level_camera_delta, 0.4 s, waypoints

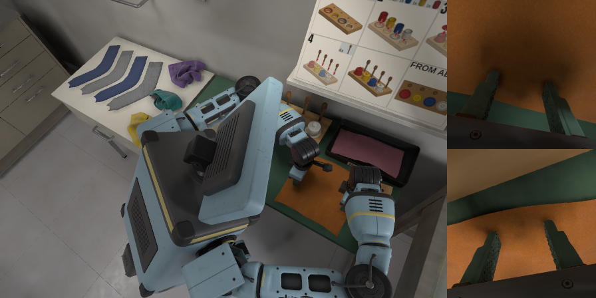R 306 992 326, 0 100 -1, -55 -1 -83, 53. L 152 993 434, 0 100 0, -56 0 -83, 53. Base. Camera 1813, -13 85 50, 99 15 0

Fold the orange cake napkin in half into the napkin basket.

R500508500 L500508500 B500500500
